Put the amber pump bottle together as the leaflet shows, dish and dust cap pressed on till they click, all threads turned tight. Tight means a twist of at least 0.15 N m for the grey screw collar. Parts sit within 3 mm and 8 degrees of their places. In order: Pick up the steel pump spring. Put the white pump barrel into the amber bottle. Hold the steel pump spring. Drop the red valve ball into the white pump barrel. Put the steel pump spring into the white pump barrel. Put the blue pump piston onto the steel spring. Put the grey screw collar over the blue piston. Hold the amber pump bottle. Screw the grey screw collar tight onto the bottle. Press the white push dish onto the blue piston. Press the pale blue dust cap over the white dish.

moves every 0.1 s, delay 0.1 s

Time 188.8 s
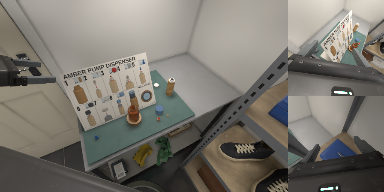C549 R631543310532552579593467485110e627482201 L415569338554555564575502434110e347529238 E515549

hold
E492497
E473490
E444480
E411469
E382459
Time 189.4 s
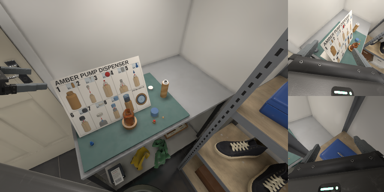C547 R623544321525552582594467493110e629482212 L405569329548555568581502441110e347530223 E509547

E359451
E343445
E336443
E339444
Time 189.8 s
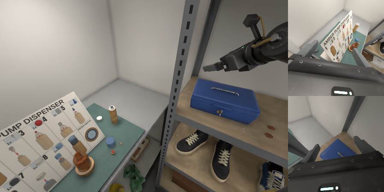C536 R558548369479552583584467543110e619487279 L367573264506555583600502492110e372534143 E478536

E353448
E374456
E403466
E436478
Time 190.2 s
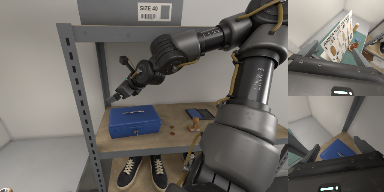C523 R460553374433552553541467585110e564492339 L372579174454555570584502554110e449539081 E441523

hold
hold
hold
hold
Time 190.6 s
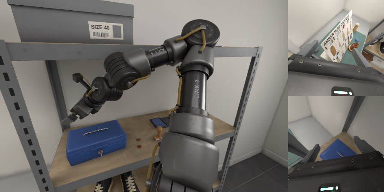C519 R429555361423552537522467592110e537494350 L387581148440555559571502571110e482541073 E429519

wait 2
L499500500
L495500498
L489500495
L479500491
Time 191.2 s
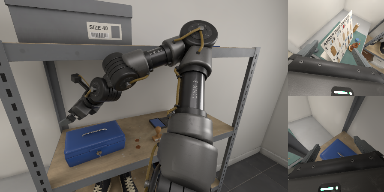C519 R428555361423552537521467592110e537494350 L386581147440555558570502571110e482541073 E428519

L468500487
L459500484
L455501482
L458501483
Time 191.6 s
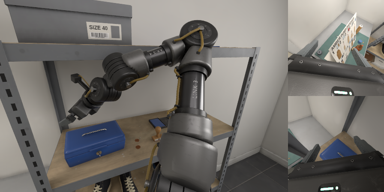C519 R428555361423552537521467592110e537494350 L374580142440555559571502571110e472543073 E428519

L463500485
L474499490
L484499494
L493499497
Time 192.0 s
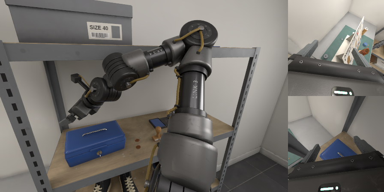C519 R428555361423552537521467592110e537494350 L359581136440555559571501571110e460547073 E428519

hold
L500500500
hold
hold
B500500494
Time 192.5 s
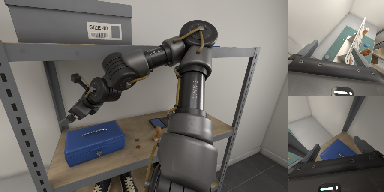C519 R428555361423552537521467592110e537494350 L357581135440555558570502571110e458548073 E428519

B500500484
B499500472
R501500501 L500499502 B499500461
R502500502 B499500450
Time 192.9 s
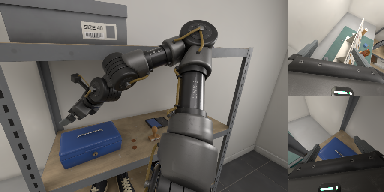C519 R428555361423552537521466592110e537494351 L357581135440555558570502571110e459548073 E428519

L500500502 B499500440
B499500434
R501500500 B499500428
R501500500 B499500423
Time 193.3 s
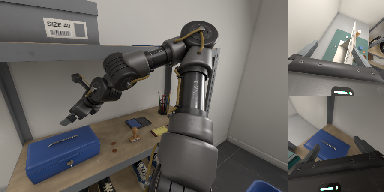C519 R429555361423552537521467592110e537494351 L357581135440555558570502571110e458548073 E428519

L500499501 B499500419
L500499501 B498500419
B498500418
B499500421
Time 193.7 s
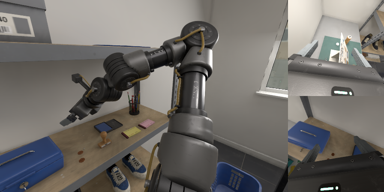C519 R429555361423552537521467592110e538494351 L357581136440555558571502571110e458548073 E428519

B499500427
B499500432
B499500439
B499500448
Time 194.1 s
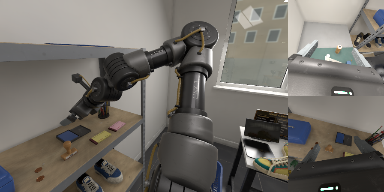C519 R429555361423552537521467592110e538494351 L357581135440555558570502571110e458548073 E428519

L501500499 B499500457
R499499499 B499500468
B500500481
L500500498 B499500491
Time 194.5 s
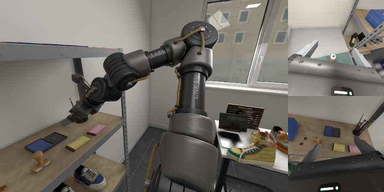C519 R429555361423552537521467592110e537494350 L357581135440555558570502571110e458548073 E428519

R499500499 B490500492
L501500498 B475500483
B461501473
R509497499 L507496499 B455501468
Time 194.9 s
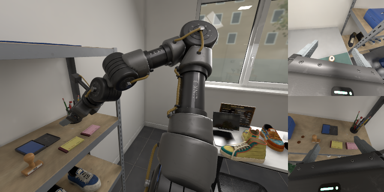C519 R429556361424553537521467592110e539494350 L357582135440555558571501571110e461548073 E428519

B459501472
B472500481
R492502500 L494504500
hold
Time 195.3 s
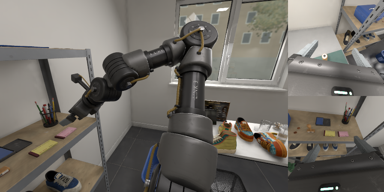C519 R428554361423551537522467592110e534494351 L356580135439554558570502571110e455548073 E428519

hold
hold
hold
hold
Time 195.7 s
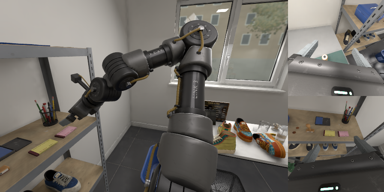C519 R429556361423553537521467592110e538494350 L357581135440555558571502571110e460548073 E428519

L500500500
hold
hold
hold
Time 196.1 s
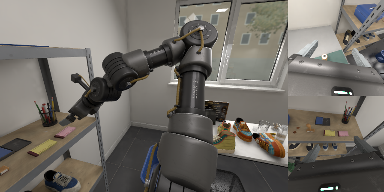C519 R428555361423552537521467592110e537494350 L357581135440555558570502571110e459548073 E428519

hold
R501496500e500497500 L501496500e500497500
R499491500e500491500 L499491500e500490500
R499483500e500483500 L499483500e500483500
